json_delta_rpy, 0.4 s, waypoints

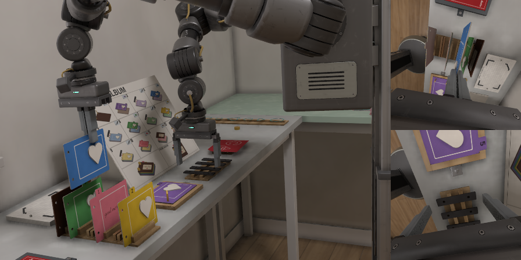R 410 -160 51, 0 1 -100, 98 -20 0, 110. L 558 198 224, -4 0 -100, 97 -22 -4, 1. Base. Camera 42 1255 499, 24 -94 -24, -97 -23 -8

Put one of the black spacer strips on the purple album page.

{"right": {"position": {"x": -0.3, "y": -0.3, "z": -25.7}, "rotation": {"roll": -0.3, "pitch": 0.0, "yaw": -0.7}}, "left": {"position": {"x": 0.0, "y": 0.1, "z": -0.5}, "grip": 0.00}}
